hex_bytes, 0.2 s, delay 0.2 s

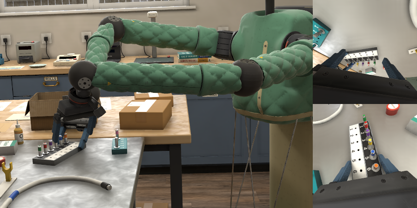R -312 492 1689, -26 70 -66, -93 0 37, 80. L -270 414 1535, -27 91 33, -78 0 -63, 110. Camera 511, -1 21 98, 100 4 0

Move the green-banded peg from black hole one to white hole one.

8047708099318046DE5DA81A81184180880180154B
